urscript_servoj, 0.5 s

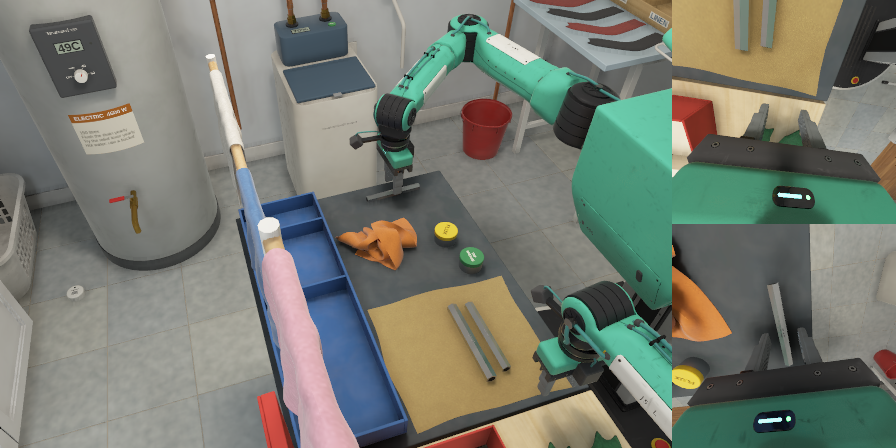R joints 97 81 -98 123 90 -89 41, 439 -411 38, -1 0 -100, 3 -100 0, 41. L joints 95 54 -88 138 96 -91 -7, 380 195 74, 0 -1 -100, -100 1 0, 45. Torso joints 489. Base. Camera 831 517 923, -17 -68 -71, -95 29 -5
servoj([1.6885, 1.4188, -1.7030, 2.1538, 1.5766, -1.5553, 0.7074]) # right
rq_move(161) # right
servoj([1.6538, 0.9487, -1.5401, 2.4147, 1.6706, -1.5925, -0.1159]) # left
rq_move(151) # left
set_torso([0.489])
set_base([0.000, 0.000, 0.0000])

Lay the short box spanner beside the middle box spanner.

servoj([1.6568, 1.4192, -1.7166, 2.1511, 1.5505, -1.5194, 0.7070]) # right
set_base([0.000, 0.000, 0.0004])
